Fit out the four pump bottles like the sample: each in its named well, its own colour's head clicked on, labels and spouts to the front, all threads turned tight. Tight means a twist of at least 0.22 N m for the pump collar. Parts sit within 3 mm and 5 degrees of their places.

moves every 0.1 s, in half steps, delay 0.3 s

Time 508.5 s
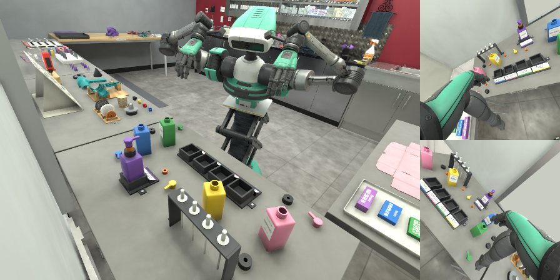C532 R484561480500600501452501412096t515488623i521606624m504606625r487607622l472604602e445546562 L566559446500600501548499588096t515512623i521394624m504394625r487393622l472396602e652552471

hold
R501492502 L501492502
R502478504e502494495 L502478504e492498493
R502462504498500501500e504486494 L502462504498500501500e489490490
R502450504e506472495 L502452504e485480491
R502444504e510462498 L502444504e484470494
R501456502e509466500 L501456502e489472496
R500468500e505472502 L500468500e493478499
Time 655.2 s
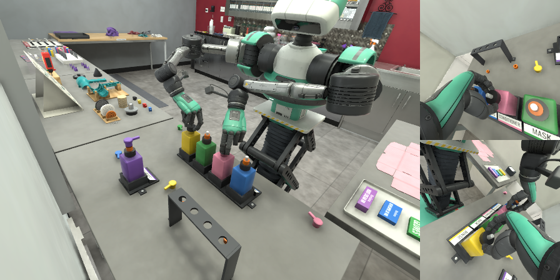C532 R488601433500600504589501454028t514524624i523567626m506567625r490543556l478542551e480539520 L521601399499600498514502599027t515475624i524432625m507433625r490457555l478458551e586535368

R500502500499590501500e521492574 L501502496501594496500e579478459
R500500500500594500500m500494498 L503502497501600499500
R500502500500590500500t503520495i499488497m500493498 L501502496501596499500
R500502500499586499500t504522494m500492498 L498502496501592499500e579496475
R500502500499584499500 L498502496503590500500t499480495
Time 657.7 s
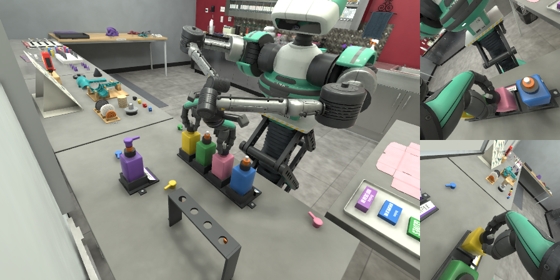C532 R488601433499600499426500567028t515524624i524567625m506567625r490543556l478542551e482529493 L520601398501600500445501417027t513474624i524432625m506433625r490457555l478458551e584543370

R500500500501494499500t501506499i499497499m500498499e503482500 L504500501501496501500t500495499i500503499m500503499
R501500499500486500500t500499500i500501500m500501500e503478503 L503500503501488501500t500501500i500499500m500499500
R501502499500474500500i500501500m500501500 L501500501500474500500t500501500i500498500m500498500
R501502501500448500500t500498500i500501500m500502500e497482527 L503500500500448500500t500501500i500498500m500498500
R501500501499422499500t499498500i500502500m500502500 L501500499500424500500t501502500i500497500m500498500e564498461
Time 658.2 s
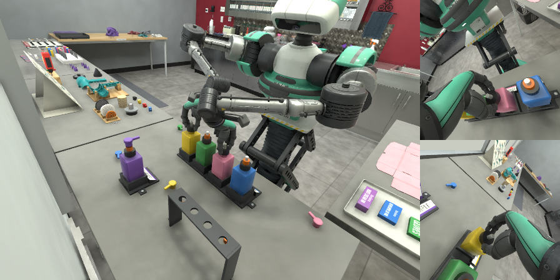C532 R488601433500600500424500565029t515524624i523568625m506568625r490543556l478542551e482527492 L520601399501600501447501416029t513476624i524432624m507433625r490457555l478458551e584544370

R503498500500404500500t499495500i500506500m500506500r500499501l500499501 L503500500500404500500t501506500i500494500m500494500r500501501l500501501
R504498501500396500500m500506500r500500503l500499504 L501500501499396501500t502505500m500493500r500501502e592490458
R503500503500392500500t500497500r500499504l500499503 L501500501500392503500i500498501m500496500r500501505l501502505
R501500501499394499500r500498507l501499505 L500500503500392503500r500501504l501501503e586472473
R500498500497404500500l501499504 L500500503501402501500r500501506l501501506
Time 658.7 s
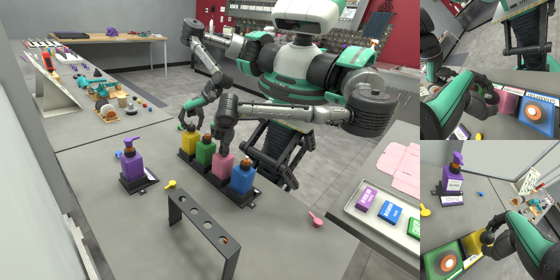C532 R489601433500600500400500507039t515519625i524573626m506573625r490543556l478541552e481523502 L520601398501600501506500400039t513480624i524426625m507427625r490458556l478458551e597544362

R499498501497414500500r500500503l501499504 L500498503501414501500i499500500r500501505e542446493
R499500501497420500500r500500502l500500502 L501500501499422501500r500501505l500501504
R499500501499426499500 L501498501499426501500i500499500r500500502
R497498500499430499500l500500501 L501498501501430501500r500500501e502452507
R499500501500432500500r500499501 L501500501501432501500
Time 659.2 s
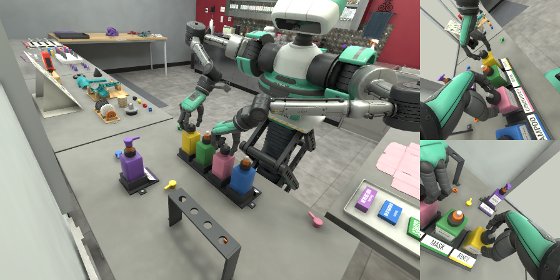C532 R489601433500600501432501427043t515517624i524575626m506576625r490541564l479539558e483527528 L520602399501600500581500442043t514482624i524425626m507424625r490459564l479460558e615535356

R499500501500430500500 L500500500500430500500
R497500500500428500500e502514507 L500500500500426500500e476498508
R494498500499424499500 L499498499499424501500
R496500502500420500500 L499498499499420501500
R497498500499418501500e492502485 L499498501500418500500e437500517
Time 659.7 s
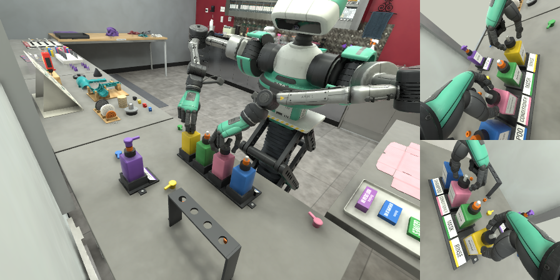C532 R489601434500600502484502401043t515517624i524575626m506576625r490540566l478539560e486530539 L521602399501600501600499495043t514482624i524424626m507424625r490460566l478461559e616526357

R500500500499410499500e482540458 L499498501499410499500
R500498500499398499500 L500500500499400499500
R500502500501392499500 L500502500499394499500e408516542
R499496499500390500500 L499498501499392499500
R501500499500390500500 L501500501500392500500e421508552
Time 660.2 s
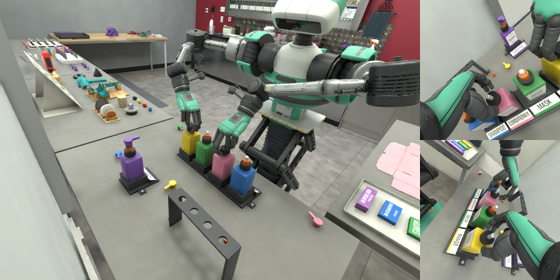C532 R488602434500600501562501421043t515517624i524575626m506576625r490540566l478539560e484535533 L521601399500600500571500571043t514482624i524424626m507424625r490460566l478461559e602526361

R500500500500392500500 L503502503500392500500e432502551
R500498500499404501500 L500498503499406499500
R500500500500426503500e502492436 L500500503500426497500e461504535
R497500500501454501500 L501500501501454499500e478490523
R500498500501480501500
